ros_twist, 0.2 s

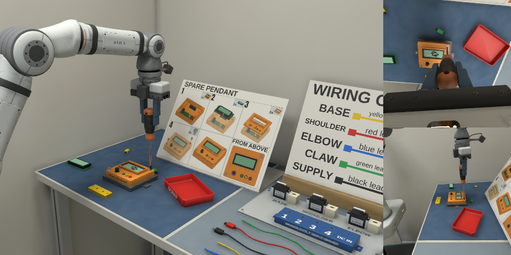R 624 -55 200, 0 0 -100, 9 -100 0, 31. Camera -247 -787 566, 79 52 -32, 56 -83 2

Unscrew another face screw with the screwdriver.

twist: {linear: {x: 0.000, y: 0.000, z: 0.000}, angular: {x: 0.01, y: -0.01, z: 1.00}}
gripper: {position: 0.022}
